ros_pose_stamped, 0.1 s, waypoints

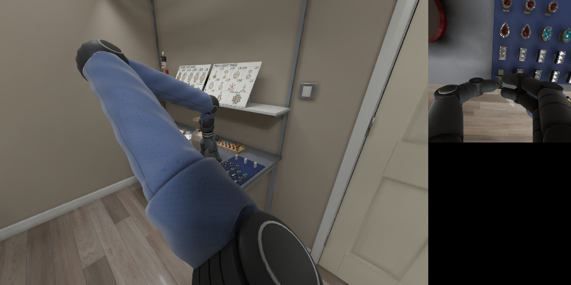R 355 -862 802, -3 -3 -100, -90 44 2, 7, tips 0 -16 159, 15 13 160, -15 13 160. Base. Head -72 22. Camera 81 -96 1284, 28 -88 -39, -95 -31 0
pose: {position: {x: 0.3554, y: -0.8621, z: 0.8018}, orientation: {x: 0.530, y: -0.848, z: 0.003, w: 0.020}}
gripper: {position: 0.0067}
thumb: {thumb_x: 0.0000, thumb_y: -0.0162, thumb_z: 0.1586}
index: {index_x: 0.0152, index_y: 0.0131, index_z: 0.1601}
middle: {middle_x: -0.0152, middle_y: 0.0130, middle_z: 0.1605}
base: {forward: 0.0000, left: 0.0000, turn_left: 0.000}
head: {pan: -1.259, tilt: 0.390}

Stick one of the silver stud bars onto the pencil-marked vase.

pose: {position: {x: 0.3999, y: -0.8655, z: 0.8185}, orientation: {x: 0.542, y: -0.822, z: 0.008, w: 0.175}}
gripper: {position: 0.0000}
thumb: {thumb_x: 0.0000, thumb_y: -0.0094, thumb_z: 0.1556}
index: {index_x: 0.0152, index_y: 0.0080, index_z: 0.1579}
middle: {middle_x: -0.0152, middle_y: 0.0069, middle_z: 0.1572}
base: {forward: -0.0003, left: -0.0001, turn_left: -0.001}
head: {pan: -1.243, tilt: 0.394}
